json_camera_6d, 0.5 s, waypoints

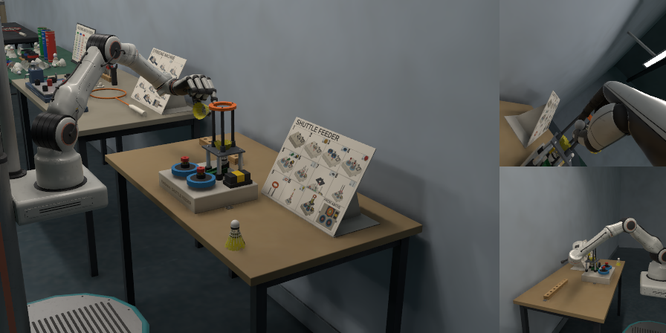R -147 -225 2381, 44 76 -48, 55 -65 -52, 10, tips 21 43 177, 22 85 179, 9 62 98, -14 58 87, -31 56 79. Base. Camera 875, 0 -94 -35
{"arm": {"position": [-0.147, -0.225, 2.381], "rotation": [0.713, 0.038, 0.700, 0.550, -0.650, -0.524], "gripper": 0.010, "thumb": [0.021, 0.043, 0.177], "index": [0.022, 0.085, 0.179], "middle": [0.009, 0.062, 0.098], "ring": [-0.014, 0.058, 0.087], "little": [-0.031, 0.056, 0.079]}, "base": [0.000, 0.000, 0.000]}

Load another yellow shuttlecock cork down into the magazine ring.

{"arm": {"position": [-0.127, -0.252, 2.306], "rotation": [0.528, 0.578, 0.622, 0.812, -0.559, -0.170], "gripper": 0.000, "thumb": [0.022, 0.048, 0.176], "index": [0.022, 0.081, 0.177], "middle": [0.009, 0.062, 0.097], "ring": [-0.014, 0.058, 0.086], "little": [-0.030, 0.057, 0.078]}, "base": [0.000, 0.000, 0.000]}
